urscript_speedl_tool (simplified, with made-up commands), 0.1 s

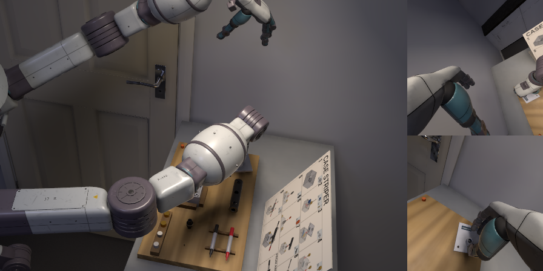R 193 1072 1237, 0 100 0, 19 0 98, 36, tips 22 30 153, 33 86 154, 9 86 154. L 166 680 1332, -21 93 31, -97 -15 -21, 119, tips 21 14 152, 30 -130 154, 6 -130 154. Base. Camera 1157, 4 63 78, 100 -6 0

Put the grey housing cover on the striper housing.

right: speedl(in_tool([-0.004, 0.011, 0.055, 0.00, 0.00, 0.00]), a=5)
right: rq_move(179)
right: set_thumb([0.000, 0.000, 0.000])
right: set_index([0.000, 0.000, 0.000])
right: set_middle([0.000, 0.000, 0.000])
left: speedl(in_tool([0.000, 0.000, 0.000, 0.00, 0.00, 0.00]), a=5)
left: rq_move(0)
left: set_thumb([0.000, 0.000, 0.000])
left: set_index([0.000, 0.000, 0.000])
left: set_middle([0.000, 0.000, 0.000])
set_base([0.000, 0.000, 0.00])
